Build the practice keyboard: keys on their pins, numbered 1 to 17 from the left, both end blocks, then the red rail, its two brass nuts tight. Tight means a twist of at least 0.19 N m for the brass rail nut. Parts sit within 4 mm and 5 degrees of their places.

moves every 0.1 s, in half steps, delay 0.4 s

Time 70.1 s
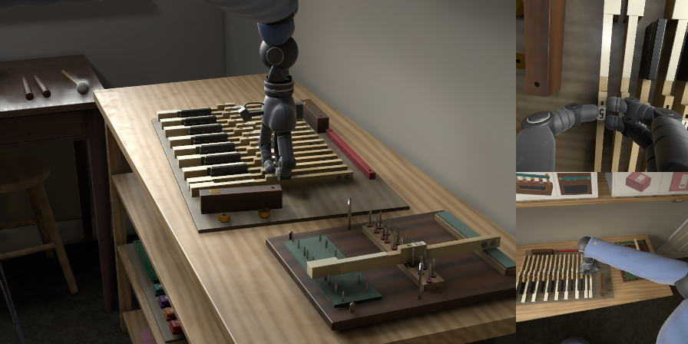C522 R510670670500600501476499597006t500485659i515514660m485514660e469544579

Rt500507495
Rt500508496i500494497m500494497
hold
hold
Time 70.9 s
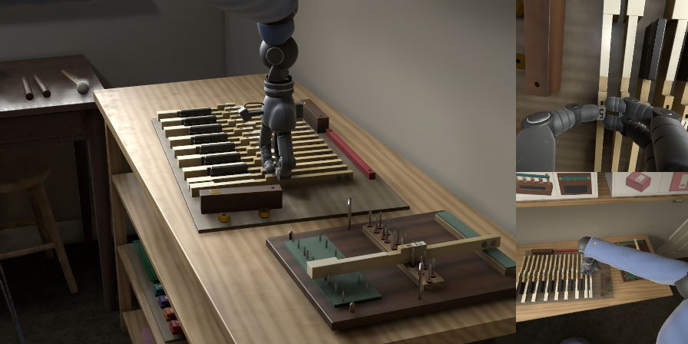C522 R510670670500600501476499597006t500485659i515513660m485513660e469544579

R531438444
R544450423500498500500
R556464403500496500500
R563476391498496500500e473496453
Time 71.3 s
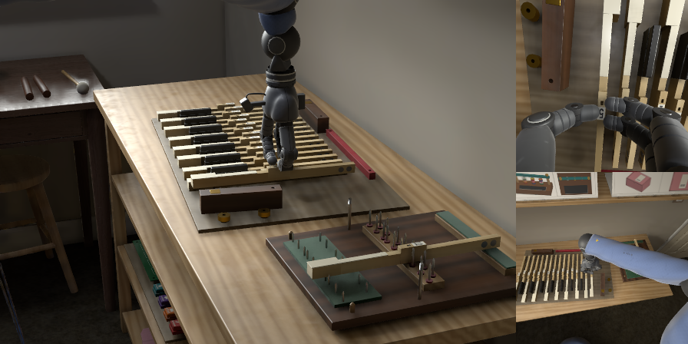C522 R512661667500600501476499597006t500485659i515513660m485513660e466539575

R564480388498496500500e478494464
R564478388498494500500e482498470
R564480387e485502475
R564482388498496499500e489504482
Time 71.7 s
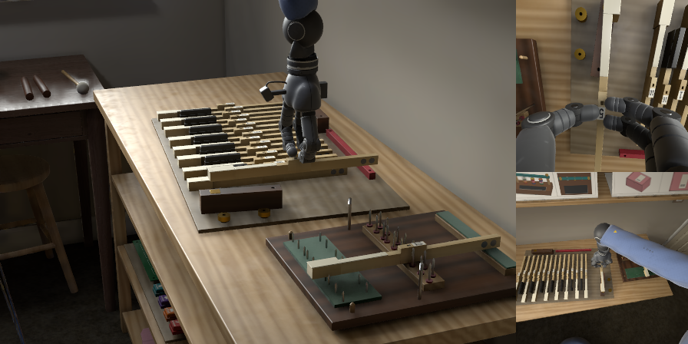C522 R525654646500600501474499597006t500485659i515513660m485513660e460537564

R564486388500496498500e493502489
R559494394500496498500
R551500410
R538508432
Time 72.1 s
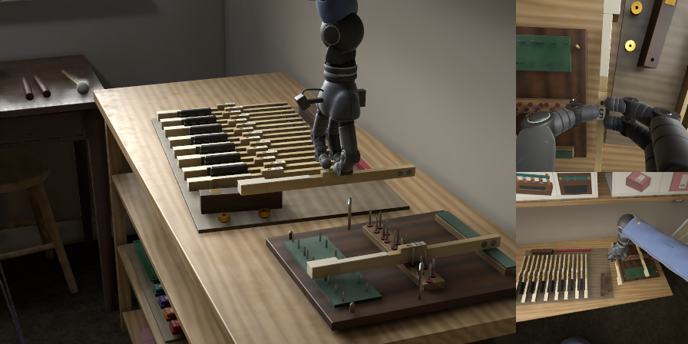C522 R538650624499600501471498596006t500485659i515513660m485513660e457536559

R528512456
R516512473
R505508488
R499504496498500499500
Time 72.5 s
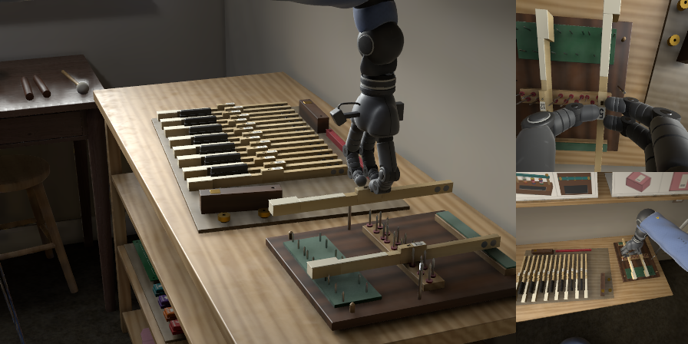C522 R551650602499600502469498595006t500485659i515513660m485513660e455537556

hold
R498496500
hold
hold
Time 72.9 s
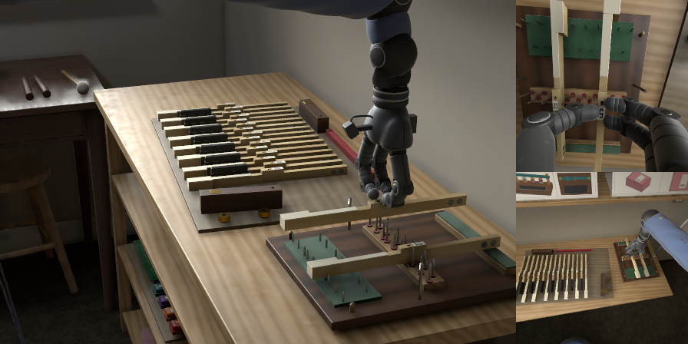C522 R554654596499600501469499595006t500485659i515513660m485513660e456539557

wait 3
R499498502498500499500
R503500505497500497500
R506500507495500495500
R506500507494500493500
R505500505
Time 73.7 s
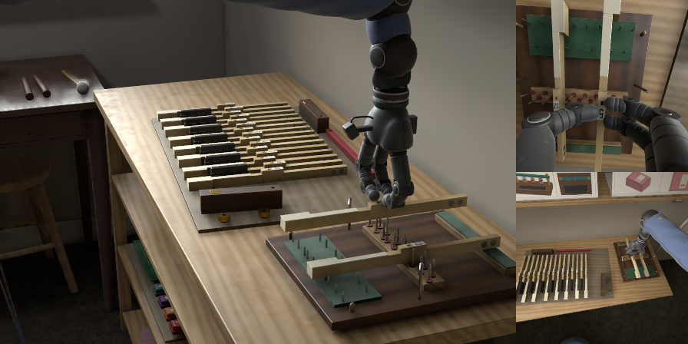C522 R555654596499600500469500595006t500485659i515513660m485513660e456539557

R503498503
R503496503
hold
hold
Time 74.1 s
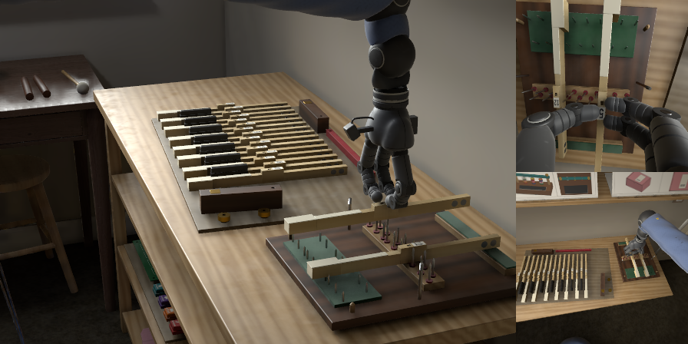C522 R556655597503600497469504595006t500485659i515513660m485513660e457539558

hold
R496498501
R496502501
R498506500e509504512
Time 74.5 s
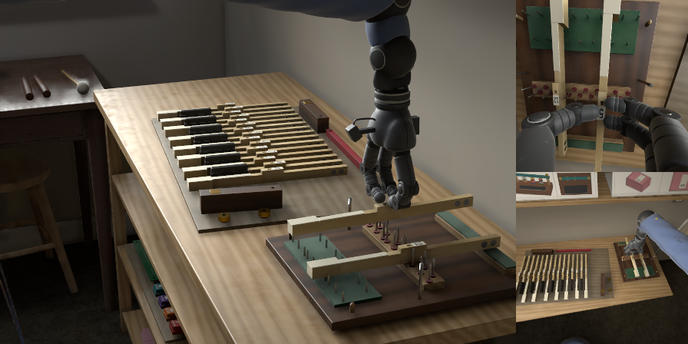C522 R557655597503600497469504595006t500485659i515513660m485513660e458539559

R498510500
R497512503
R496514501
R496514501
R496514501
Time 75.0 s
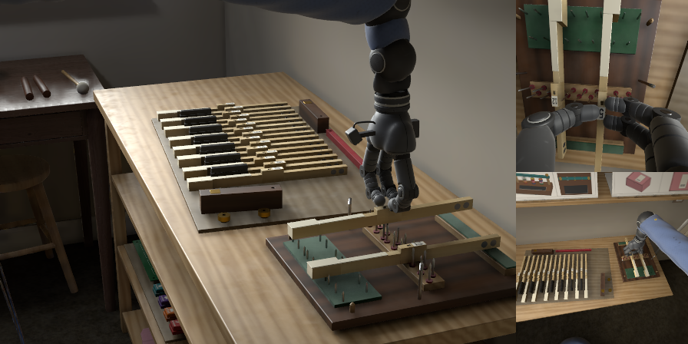C522 R558657597503600497469504595006t500485659i515513660m485513660e458539559

R496512501t500508494
R498508500t500506496i500496498m500495498
Rt500502498i500498499m500498499
Rt500499500i500501500m500501500
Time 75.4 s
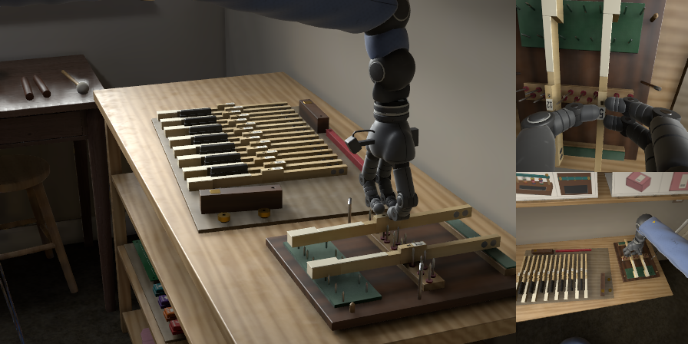C522 R557661597503600497469504595006t500485659i515513660m485513660e458541559

Rt500498500i500502500m500502500
Rt500496500i500504500m500504500
Rt500496500i500504500m500504500
hold
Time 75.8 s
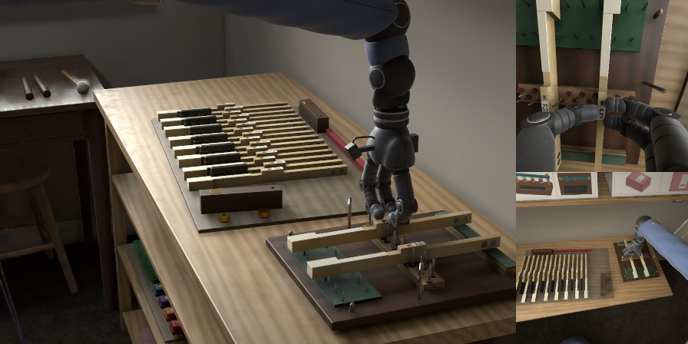C522 R557663597503600497469504595006t500485659i515513660m485513661e459543560

Rt500499500
hold
hold
Rt500501500
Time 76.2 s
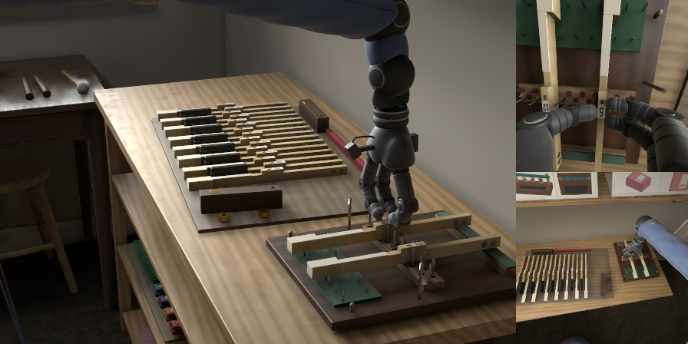C522 R557663597503600497469504595014t500481659i515517660m485517660e459542560

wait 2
R495482505
R491470513
R477466533
R462472559
R446482588500502502500e505492511
R437490607e509490518
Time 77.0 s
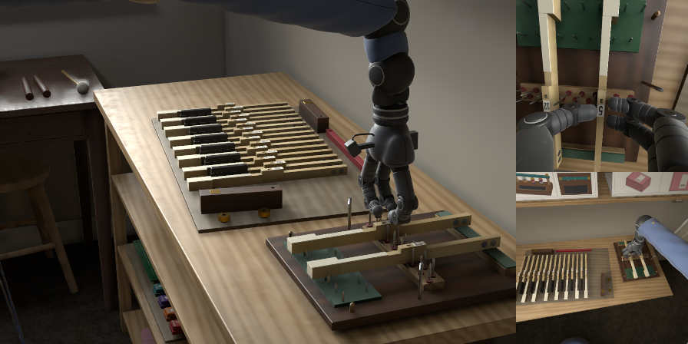C522 R557661598503600497469504595014t500481659i515518660m485517661e458542559

R432498614502504501500e514502521
R429506615503506503500e517508525
R428512614503504503500e521508532
R431514617505504503500e524512537
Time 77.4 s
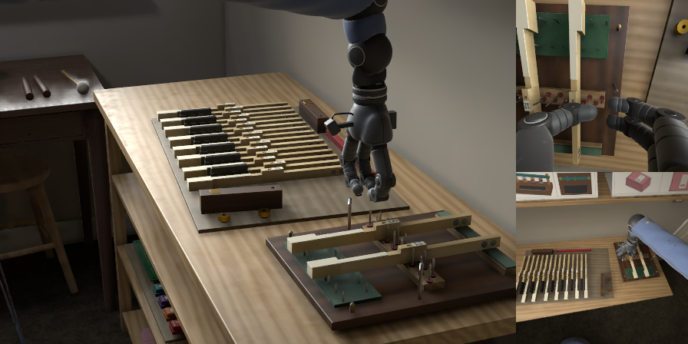C522 R548657613503600497469504595014t500481659i515518660m485518661e457539559

R429514617505504503500e525514539
R429512617503504503500e526510545
R432512613503504503500e528512551
R434512612e529514555
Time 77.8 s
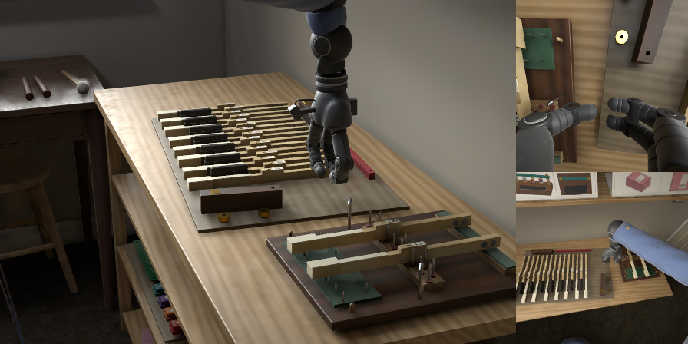C522 R533659638502600498473503596014t500481659i515518660m485518661e460538564

R443512593502502501500e522510546
R455508574
R467508550
R479508530
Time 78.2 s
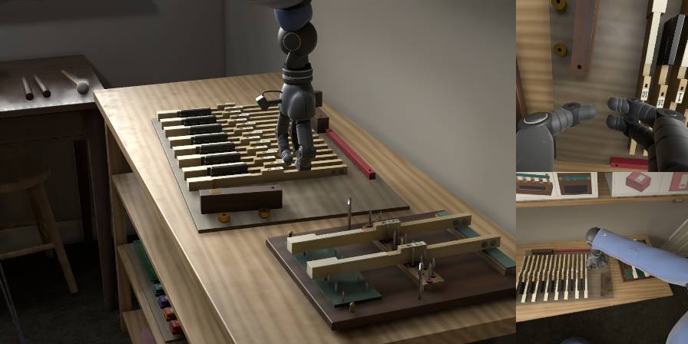C522 R518662663500600500476501597014t500481659i515518660m485518661e466539574

R489508515
R495506505
R497502503
hold
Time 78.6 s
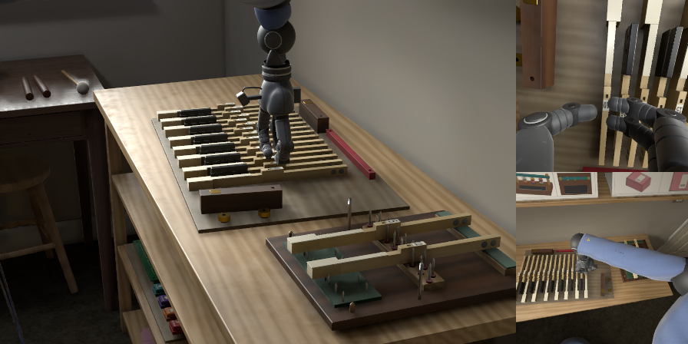C522 R509665678500600500476500597014t500481659i515518660m485518661e470541584

hold
hold
R498496500
hold
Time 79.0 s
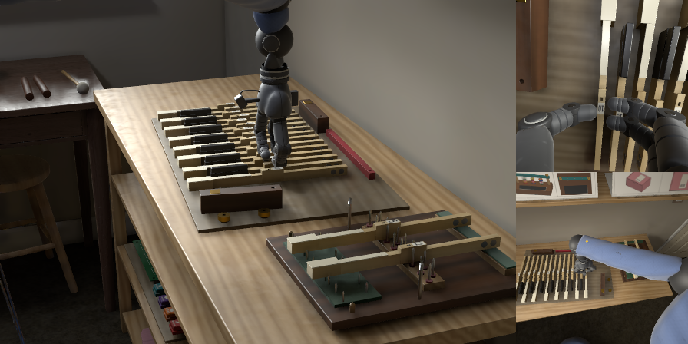C522 R508666679500600500476499597014t500481659i515518660m485518661e471542585

hold
R498500500
R498504500
R498512500
R498516500
R496512501
R496506501
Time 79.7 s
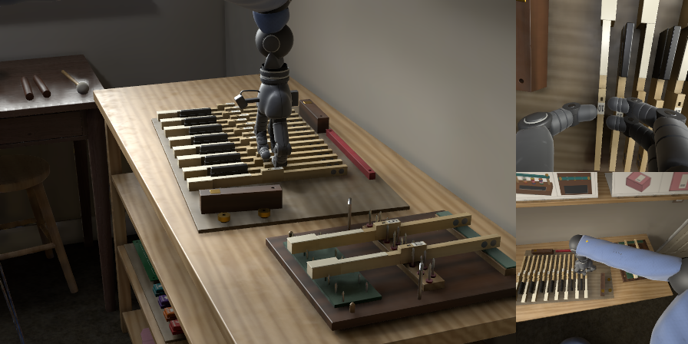C522 R508667679500600501476499597014t500481659i515518660m485518661e471543585

R496502501
hold
Rt500504500i500496500m500495500
Rt500505500i500495500
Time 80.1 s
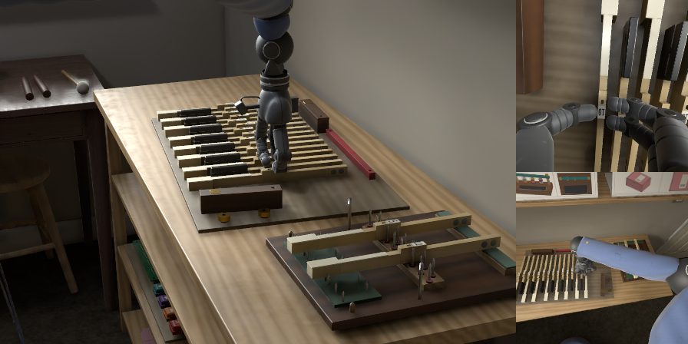C522 R508670679500600501476499597014t500481659i515518660m485518661e471544585

Rt500505500i500495500m500494500
Rt500504500i500495500m500494500
Rt500499500i500498500m500499500
Rt500502497i500498498m500497498
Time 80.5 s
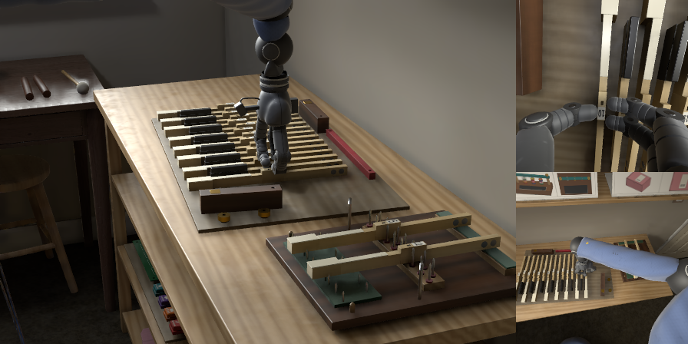C522 R508670679500600501476499597008t500484659i515515660m485514661e471545585

Rt500505496i500496497m500496497
Rt500508495i500495497m500494496
hold
Ri500494497
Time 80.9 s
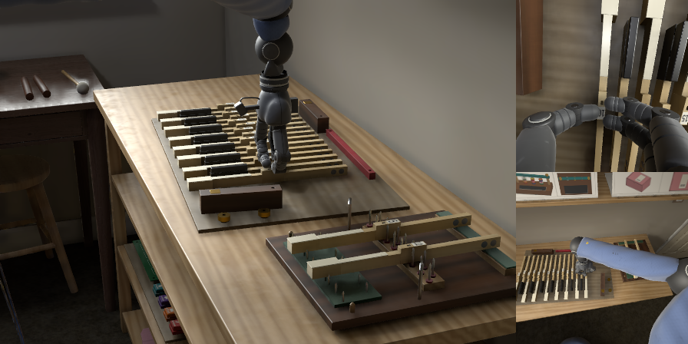C522 R508670679500600501476499597005t500485660i515512661m485512661e471545585

hold
hold
R498486500
R500474498
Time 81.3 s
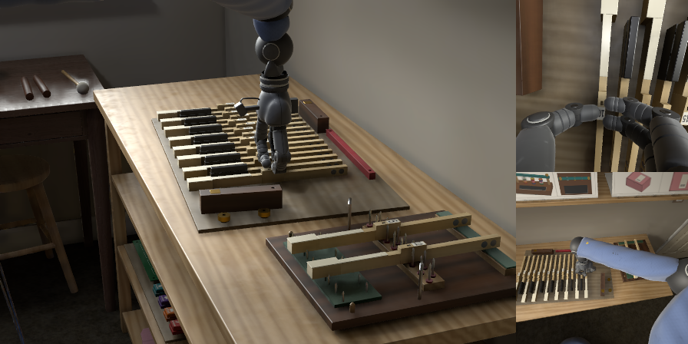C522 R508670679500600501476499597005t500485659i515512660m485512661e471545585

R505460486e493480487
R513450470e488476476
R529444443e479476458
R543450417e471480443
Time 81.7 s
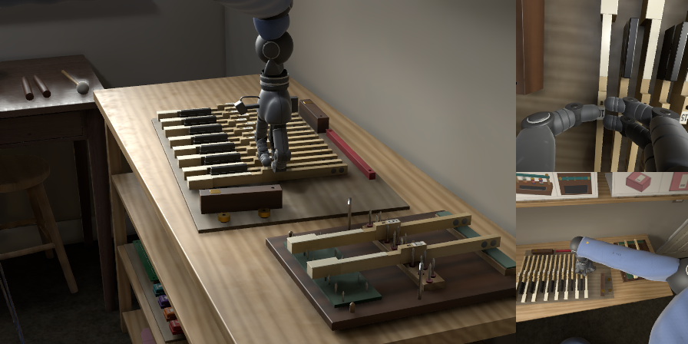C522 R508669679500600501476499597005t500485659i515512660m485512661e471544585

R552458398500498500500e470490442
R553470391500496500500e471496443
R556476390498496500500e472498449
R556480389498496500500e476504457
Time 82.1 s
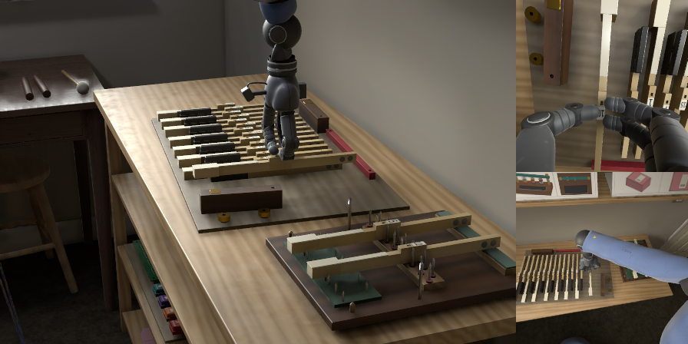C522 R513659669500600501476499597005t500485659i515512660m485512661e468539579

R554478391e477502460
R554478389498496499500e479498466
R556482389e483498475
R556486390498496499500e489504482
